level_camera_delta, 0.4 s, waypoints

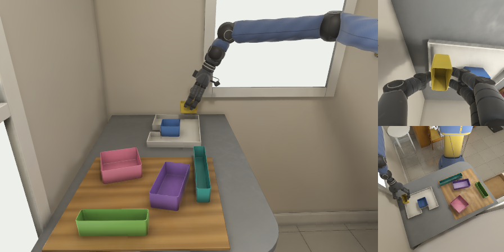R 7 403 1196, -45 89 -2, 3 -1 -100, 35, tips 0 -30 176, 15 28 178, -15 28 178. Base. Camera 506, 0 40 92, 100 -1 0

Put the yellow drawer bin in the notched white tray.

R502517513501503500485t500510497i500493498m500494499 B500500500
